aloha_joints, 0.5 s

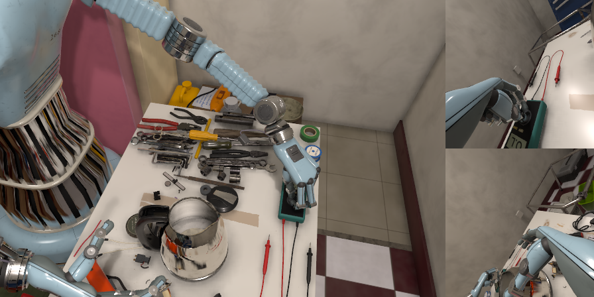R joints -10 26 38 123 85 -48 60, 485 -344 237, 44 89 -6, 80 -42 -43, 108, tips 16 23 126, 25 155 127, 7 155 127, -11 156 122, -28 156 103. L joints 79 22 -55 37 89 -26 -38, 782 -33 47, 2 -2 -100, -70 71 -3, 2, tips 17 -75 126, 27 -93 127, 7 -94 127, -10 -65 58, -22 -62 51. Torso joints 112. Camera 691 -559 815, -13 64 -75, 98 21 0
[1.371, 0.385, -0.954, 0.651, 1.557, -0.459, -0.661, 0.02, 0.017, -0.075, 0.126, 0.027, -0.093, 0.127, 0.007, -0.094, 0.127, -0.010, -0.065, 0.058, -0.022, -0.062, 0.051, -0.177, 0.454, 0.656, 2.154, 1.478, -0.832, 1.048, 1.00, 0.016, 0.023, 0.126, 0.025, 0.155, 0.127, 0.007, 0.155, 0.127, -0.011, 0.156, 0.122, -0.028, 0.156, 0.103, 0.112]

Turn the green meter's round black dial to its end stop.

[1.366, 0.423, -1.003, 0.728, 1.472, -0.438, -0.518, 0.43, 0.017, -0.048, 0.126, 0.026, -0.126, 0.126, 0.006, -0.121, 0.128, -0.009, -0.062, 0.064, -0.021, -0.062, 0.054, -0.180, 0.453, 0.659, 2.159, 1.482, -0.832, 1.047, 1.00, 0.016, 0.023, 0.126, 0.025, 0.155, 0.127, 0.007, 0.155, 0.127, -0.011, 0.156, 0.122, -0.028, 0.156, 0.103, 0.111]
